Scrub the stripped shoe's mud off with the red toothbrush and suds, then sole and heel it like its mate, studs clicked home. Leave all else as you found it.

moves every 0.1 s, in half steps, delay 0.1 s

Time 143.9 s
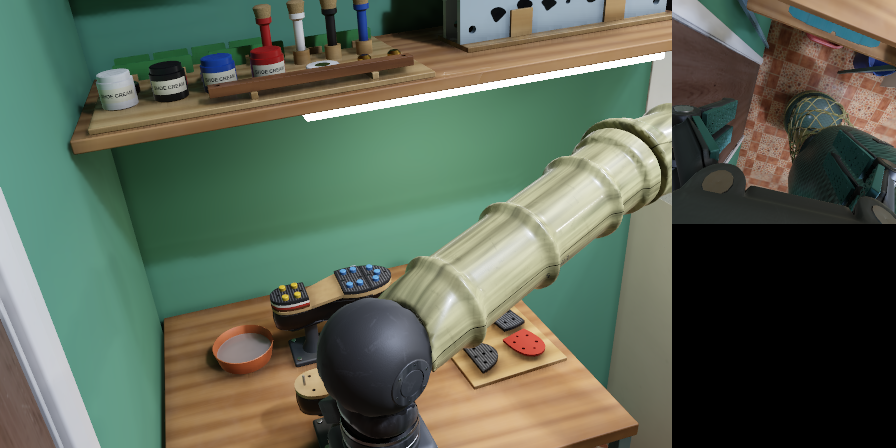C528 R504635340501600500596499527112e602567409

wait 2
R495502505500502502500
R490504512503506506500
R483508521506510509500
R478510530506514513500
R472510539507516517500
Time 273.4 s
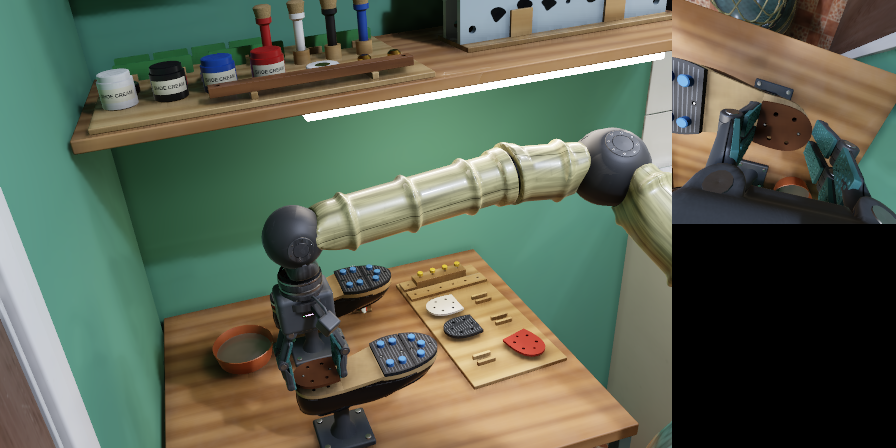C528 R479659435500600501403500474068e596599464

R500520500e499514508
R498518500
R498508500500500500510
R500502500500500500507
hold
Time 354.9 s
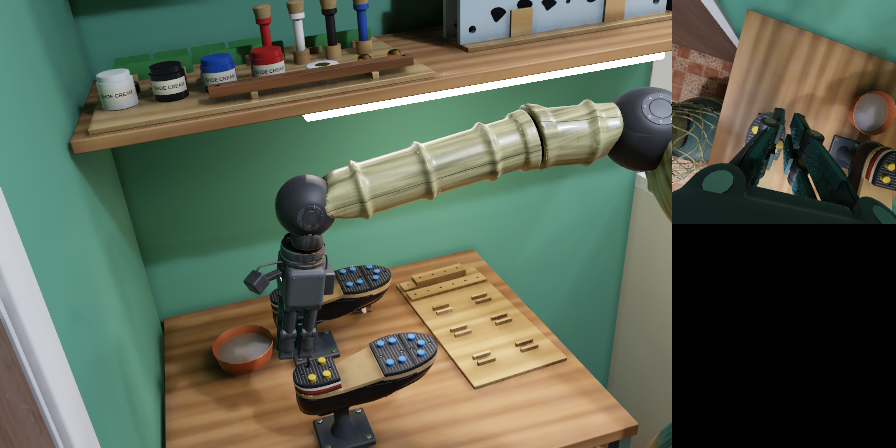C528 R473649438480598495474499597011e603582455

hold
R500500498
R500492498
R496490499
R493494497
R493504497
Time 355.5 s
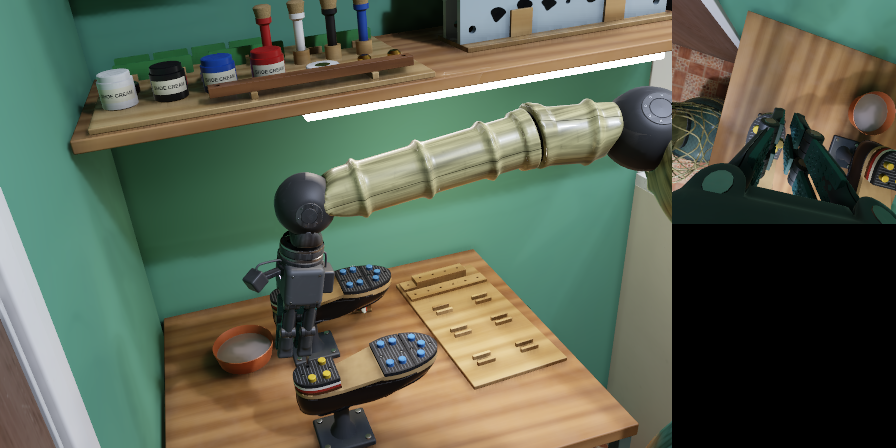C528 R472648438480598495474500597011e603582455

R498512498
R500512500
R500510500
R500512500
hold
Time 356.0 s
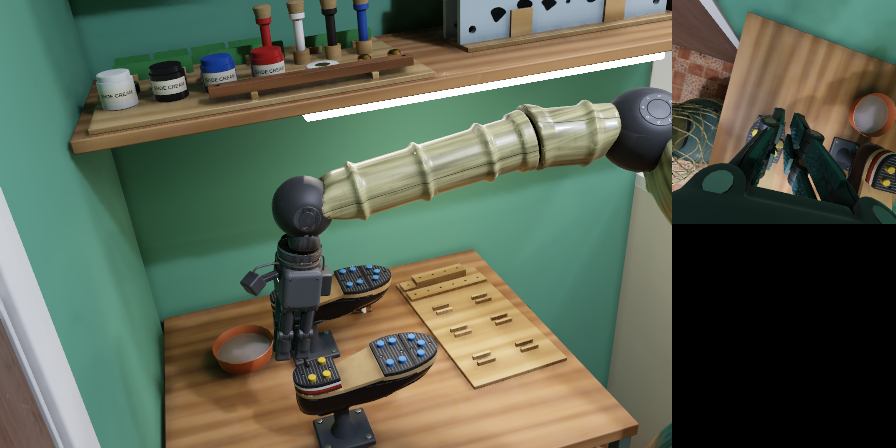C528 R471650437480598495474500597011e602582454

hold
R500500502
R500492500
R502490500
R506494497
R504504497e503506508
R502512500
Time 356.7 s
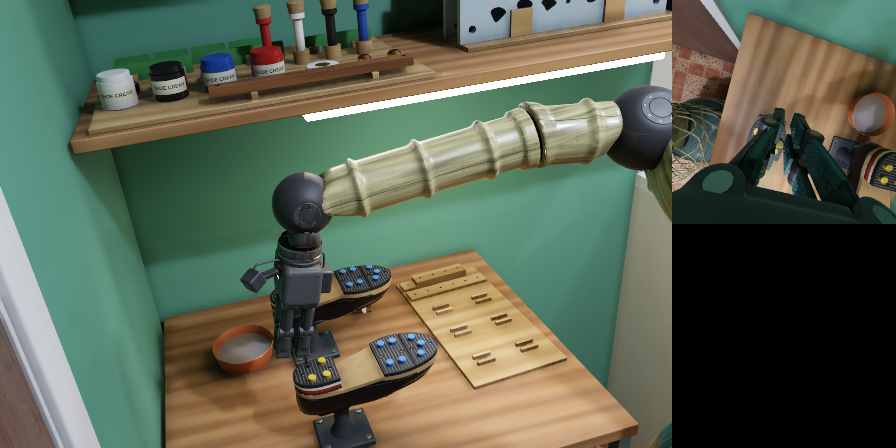C528 R472648437480598495474500597011e603581454

R500514500
R500510498
R500506498
hold
hold
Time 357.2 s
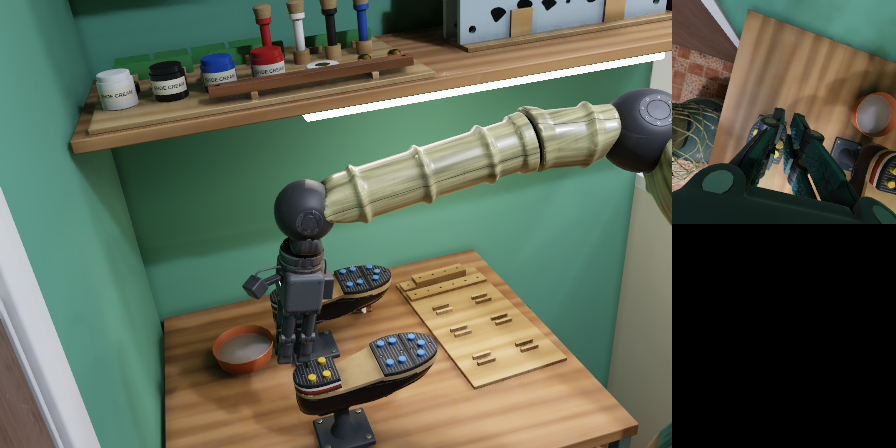C528 R472651437480598495474500597011e603582455

hold
R500510500
R498520500
R498524500
R498524500
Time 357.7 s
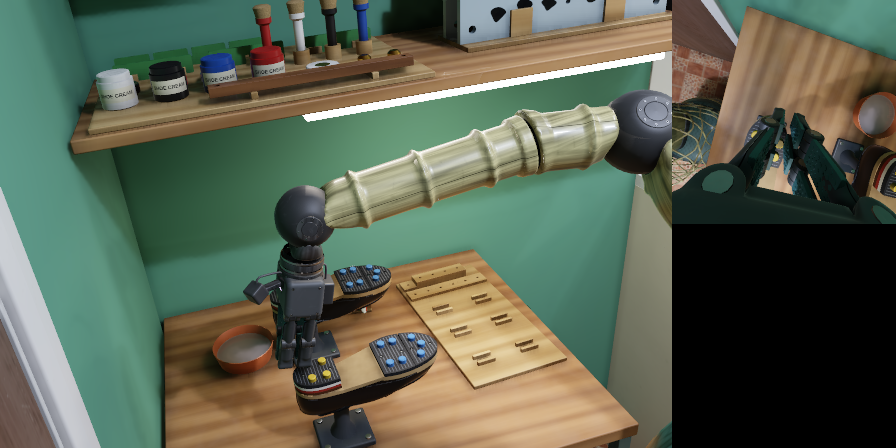C528 R472654437480598495474500597011e602583456

R498524500
R496524499
R496526499
hold
hold
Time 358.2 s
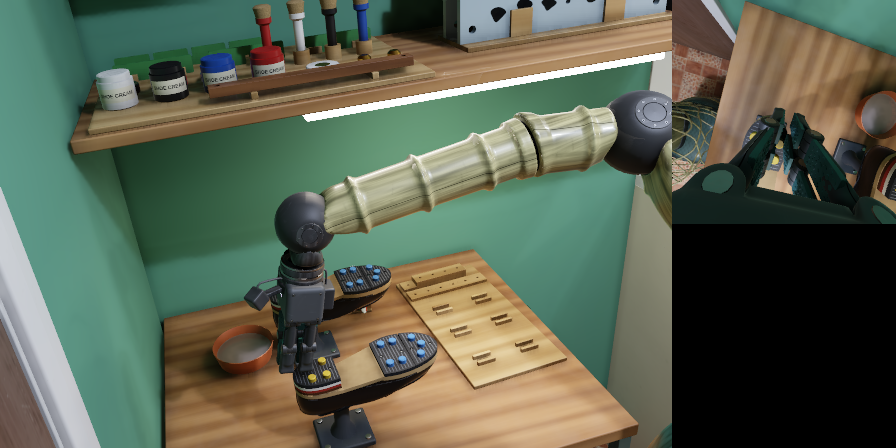C528 R472656437481598495474500597011e602583455

R496512501
R498500500e503506508
R498496500
hold
hold
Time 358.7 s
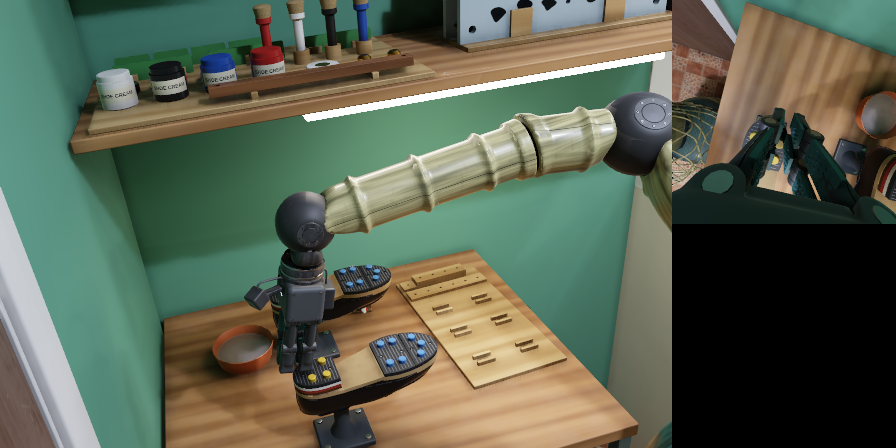C528 R472655437481598495474500597011e602584456

R498496500500500500510
R498496500500500500507
hold
hold
hold
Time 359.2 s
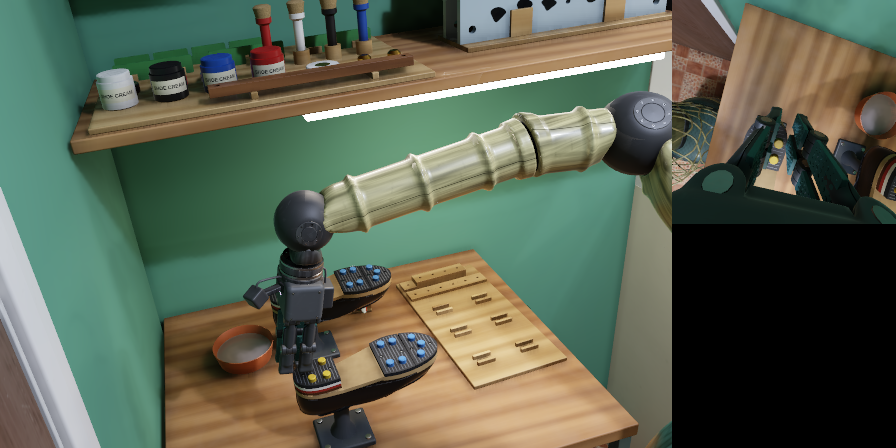C528 R472655437481598495474500597018e602584456

hold
R500478500
R504454499
R512428502e519480491
R519412505500500500522e525476490
R519402505e524472486
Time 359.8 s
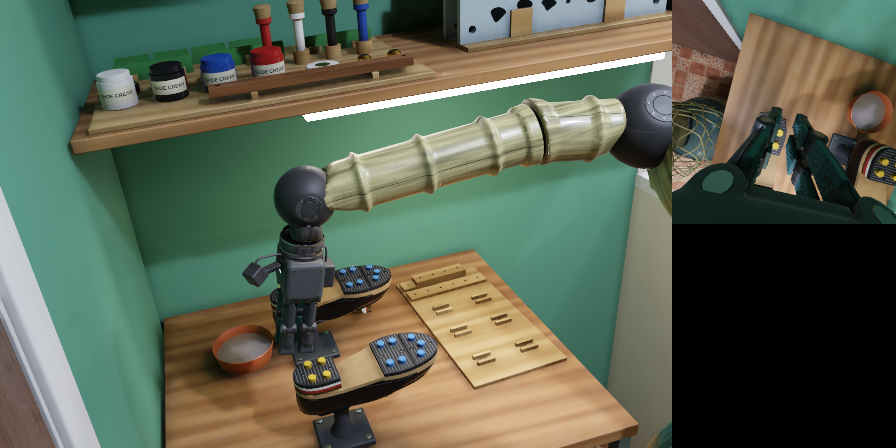C528 R474643437481598495474500597018e604581454

R517406503e520472483
R513426504e514478486
R509450503e509486491
R504474501
hold
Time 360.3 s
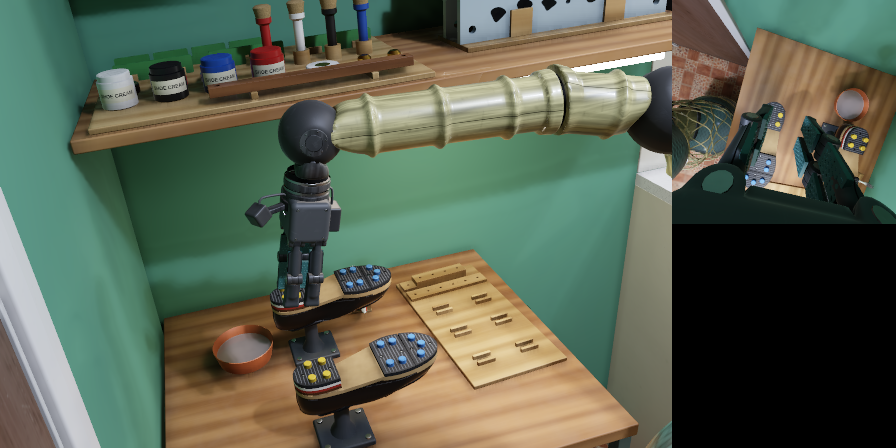C528 R477623439480598495474500597040e609574451

hold
hold
hold
hold
hold
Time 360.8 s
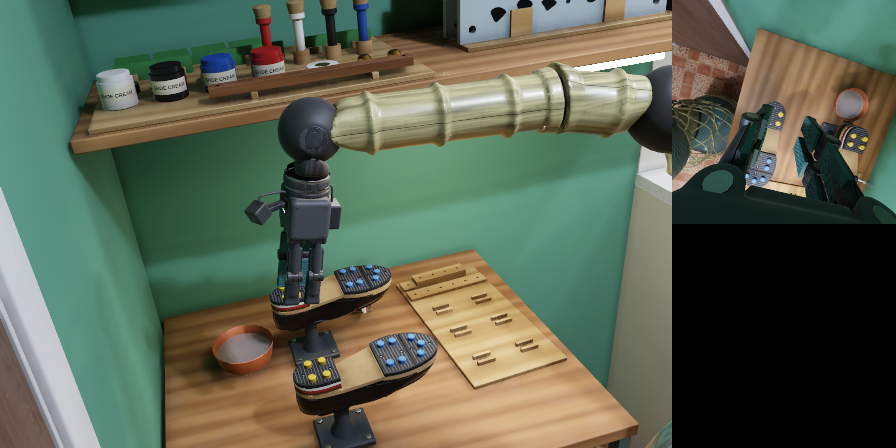C528 R477623438481598495474500597040e609574451

hold
hold
hold
hold
hold
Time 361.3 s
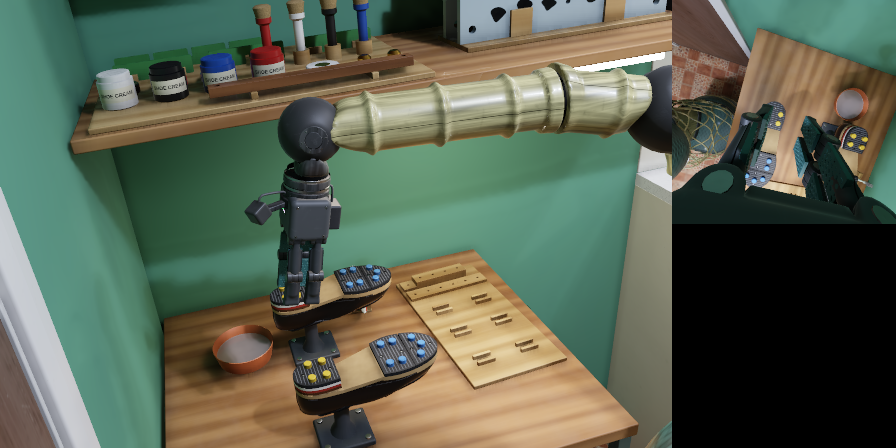C528 R477623438481598495474500597040e609574451

done
